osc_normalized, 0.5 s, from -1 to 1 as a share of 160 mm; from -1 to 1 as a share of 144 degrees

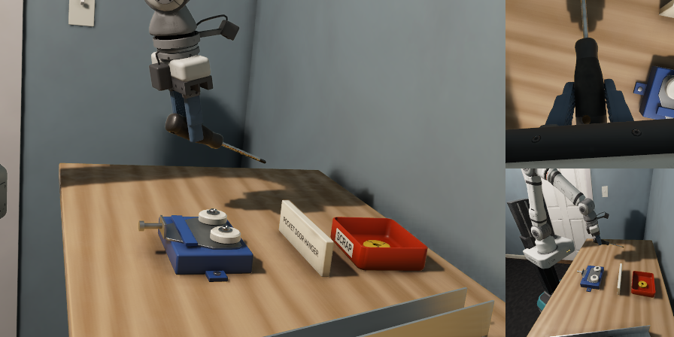R 493 129 133, 17 18 -97, 64 -77 -3, 33. Base. Camera 718 -920 344, -11 96 -24, 99 14 10

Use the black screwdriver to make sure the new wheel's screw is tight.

[-0.094, 0.236, -0.299, 0.075, -0.047, 0.215, 1.00, 0.000, 0.000, 0.000]
